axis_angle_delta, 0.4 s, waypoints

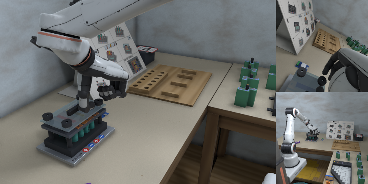R 646 5 97, 12 -4 -99, -4 -100 4, 22, tips 24 36 154, 24 98 156, 9 62 105, -14 57 93, -30 56 84. Base. Camera 173 497 469, 51 -74 -44, -83 -56 0

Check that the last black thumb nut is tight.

position: -0.8 0.0 3.7; gripper: 2.3; thumb: 0.0 0.0 0.0; index: 0.0 0.0 0.0; middle: 0.0 0.0 0.0; ring: 0.0 0.0 0.0; little: 0.0 0.0 0.1
base: 0.0 0.0 0.0
